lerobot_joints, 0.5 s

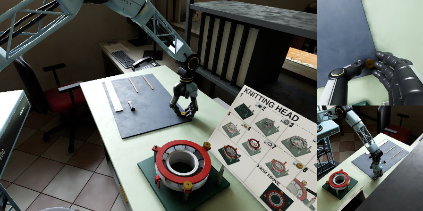R joints -21 57 -7 79 8 45 26, 823 226 32, 0 0 -100, 97 -26 0, 21, tips 0 -24 176, 30 22 179, 0 20 179, -30 19 178. Torso joints 580. Base. Camera 476 -516 632, 23 79 -57, 96 -28 0
{"j1.pos": -20.7, "j2.pos": 57.1, "j3.pos": -6.9, "j4.pos": 78.5, "j5.pos": 8.4, "j6.pos": 44.8, "j7.pos": 25.9, "grip.pos": 14, "thumb_x.pos": 0.0, "thumb_y.pos": -23.6, "thumb_z.pos": 176.4, "index_x.pos": 30.3, "index_y.pos": 21.9, "index_z.pos": 179.0, "middle_x.pos": 0.0, "middle_y.pos": 20.4, "middle_z.pos": 178.8, "ring_x.pos": -30.3, "ring_y.pos": 18.9, "ring_z.pos": 178.2, "t1.pos": 580.0, "forward.pos": 0.0, "left.pos": 0.0, "turn_left.pos": 0.0}

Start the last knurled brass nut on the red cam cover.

{"j1.pos": -19.1, "j2.pos": 53.4, "j3.pos": -5.2, "j4.pos": 81.5, "j5.pos": 5.9, "j6.pos": 45.4, "j7.pos": 18.8, "grip.pos": 3, "thumb_x.pos": 0.0, "thumb_y.pos": -15.3, "thumb_z.pos": 173.4, "index_x.pos": 30.3, "index_y.pos": 15.4, "index_z.pos": 176.6, "middle_x.pos": 0.0, "middle_y.pos": 13.5, "middle_z.pos": 176.4, "ring_x.pos": -30.3, "ring_y.pos": 15.4, "ring_z.pos": 177.1, "t1.pos": 580.0, "forward.pos": 0.0, "left.pos": 0.0, "turn_left.pos": 0.0}
